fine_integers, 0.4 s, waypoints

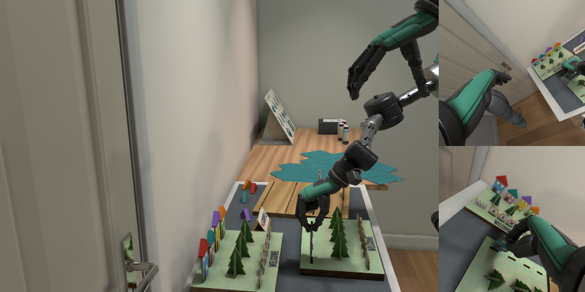R 478 188 125, 6 0 -100, 100 -3 6, 0, tips 15 39 124, 23 54 125, 7 54 125, -10 43 56, -22 42 51. L 348 430 506, 0 0 -100, -100 -1 0, 96, tips 15 12 123, 21 -106 124, 4 -106 125, -13 -107 122, -28 -104 102. Base. Camera 485 1252 621, 20 -95 -25, -98 -20 -4
47847,18790,12532,22207,21627,679,0,1496,3949,12397,2337,5404,12540,652,5399,12502,-998,4308,5583,-2197,4190,5082,34839,43040,50617,-22277,22104,-10,9600,1503,1199,12309,2110,-10566,12424,399,-10620,12530,-1255,-10690,12154,-2815,-10437,10222,0,0,0

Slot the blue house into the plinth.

47794,18994,11580,21992,21995,746,1,1685,5128,11963,2268,4859,12321,573,4858,12238,-1029,4247,5607,-2160,4191,5074,34835,43038,50622,-22277,22103,-11,9600,1503,1199,12308,2110,-10566,12424,399,-10620,12530,-1255,-10690,12154,-2815,-10437,10222,1,12,2
